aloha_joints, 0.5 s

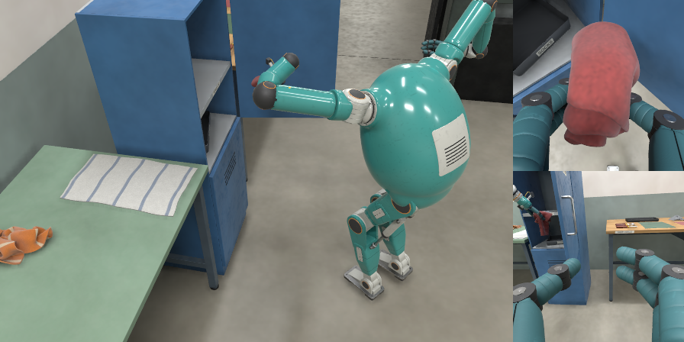R joints 25 131 -87 109 57 99 108, 297 -474 1010, 73 69 1, 69 -73 1, 38, tips 0 -28 146, 12 27 147, -12 27 147. L joints 120 93 -88 130 -113 66 -17, 537 266 1000, 64 1 -77, 1 -100 -1, 20, tips 0 21 146, 12 -13 148, -12 -20 147. Torso joints 410. Base. Camera -930 1360 2128, 62 -43 -66, -60 -80 -5
[2.103, 1.626, -1.544, 2.272, -1.970, 1.155, -0.305, 0.16, 0.000, 0.021, 0.146, 0.012, -0.013, 0.148, -0.012, -0.020, 0.147, 0.431, 2.282, -1.515, 1.909, 0.990, 1.730, 1.881, 0.30, 0.000, -0.028, 0.146, 0.012, 0.027, 0.147, -0.012, 0.027, 0.147, 0.410, 0.000, 0.000, 0.000]

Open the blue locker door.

[2.102, 1.625, -1.544, 2.272, -1.971, 1.153, -0.305, 0.14, 0.000, 0.019, 0.145, 0.012, -0.011, 0.147, -0.012, -0.019, 0.146, 0.431, 2.279, -1.513, 1.906, 0.991, 1.729, 1.884, 0.31, 0.000, -0.028, 0.146, 0.012, 0.027, 0.147, -0.012, 0.027, 0.146, 0.410, 0.007, -0.004, -0.038]
